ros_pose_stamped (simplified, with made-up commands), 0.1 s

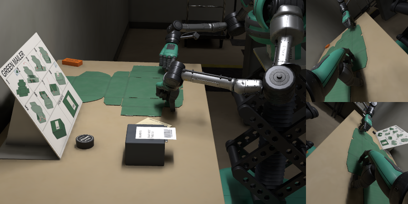R 412 -142 781, 3 18 -98, 17 97 18, 27, tips 16 18 106, 16 76 108, 6 43 75, -10 40 66, -21 39 59. L 419 204 780, 4 -16 -99, -16 97 -17, 27, tips 16 -18 106, 16 -76 108, 6 -44 74, -10 -40 66, -21 -39 60. Base. Camera 453 1758 1446, 2 -92 -39, -100 -3 2
right_pose: {position: {x: 0.4119, y: -0.1419, z: 0.7811}, orientation: {x: 0.088, y: 0.992, z: 0.089, w: 0.008}}
right_gripper: {position: 0.0271}
right_thumb: {thumb_x: 0.0156, thumb_y: 0.0176, thumb_z: 0.1063}
right_index: {index_x: 0.0163, index_y: 0.0760, index_z: 0.1078}
right_middle: {middle_x: 0.0062, middle_y: 0.0435, middle_z: 0.0747}
right_ring: {ring_x: -0.0099, ring_y: 0.0400, ring_z: 0.0659}
right_little: {little_x: -0.0210, little_y: 0.0394, little_z: 0.0591}
left_pose: {position: {x: 0.4193, y: 0.2045, z: 0.7804}, orientation: {x: -0.080, y: 0.993, z: -0.084, w: 0.012}}
left_gripper: {position: 0.0266}
left_thumb: {thumb_x: 0.0160, thumb_y: -0.0182, thumb_z: 0.1061}
left_index: {index_x: 0.0161, index_y: -0.0759, index_z: 0.1076}
left_middle: {middle_x: 0.0062, middle_y: -0.0436, middle_z: 0.0743}
left_ring: {ring_x: -0.0096, ring_y: -0.0400, ring_z: 0.0663}
left_little: {little_x: -0.0213, little_y: -0.0390, little_z: 0.0597}
base: {forward: 0.0000, left: 0.0000, turn_left: 0.000}

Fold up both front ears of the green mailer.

right_pose: {position: {x: 0.4134, y: -0.1328, z: 0.7798}, orientation: {x: 0.088, y: 0.992, z: 0.094, w: 0.008}}
right_gripper: {position: 0.0274}
right_thumb: {thumb_x: 0.0157, thumb_y: 0.0174, thumb_z: 0.1062}
right_index: {index_x: 0.0163, index_y: 0.0760, index_z: 0.1079}
right_middle: {middle_x: 0.0060, middle_y: 0.0435, middle_z: 0.0750}
right_ring: {ring_x: -0.0099, ring_y: 0.0401, ring_z: 0.0656}
right_little: {little_x: -0.0207, little_y: 0.0395, little_z: 0.0592}
left_pose: {position: {x: 0.4188, y: 0.1944, z: 0.7741}, orientation: {x: -0.079, y: 0.993, z: -0.087, w: 0.009}}
left_gripper: {position: 0.0272}
left_thumb: {thumb_x: 0.0159, thumb_y: -0.0176, thumb_z: 0.1069}
left_index: {index_x: 0.0162, index_y: -0.0757, index_z: 0.1081}
left_middle: {middle_x: 0.0063, middle_y: -0.0436, middle_z: 0.0749}
left_ring: {ring_x: -0.0097, ring_y: -0.0395, ring_z: 0.0663}
left_little: {little_x: -0.0209, little_y: -0.0384, little_z: 0.0594}
base: {forward: 0.0000, left: -0.0002, turn_left: -0.001}
